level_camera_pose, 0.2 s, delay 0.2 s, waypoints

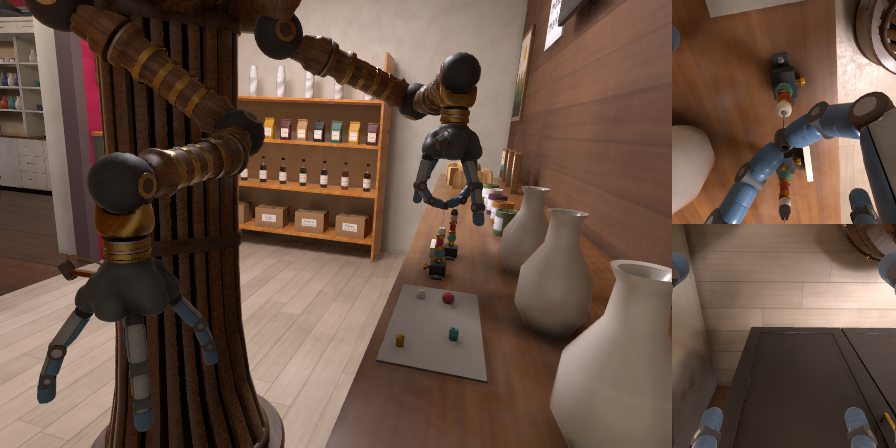R -281 372 550, 0 100 0, 87 0 49, 195, tips 0 -110 179, 109 0 179, 0 109 179, -109 0 179. L 250 167 905, 0 100 0, -94 0 -34, 11, tips 0 15 162, 116 0 177, 0 -15 163, -116 0 176. Base. Camera 1273, 1 23 97, 100 -5 0
R430593388500600500587500549195t500500500i500500500m500500500r500500500 L562542476500600500406500466011t500500500i500500500m500500500r500500500 B500500500

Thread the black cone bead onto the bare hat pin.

R430593387500600500587500549195 L562549476500600500406500466000t500497498m500504496 B500499500
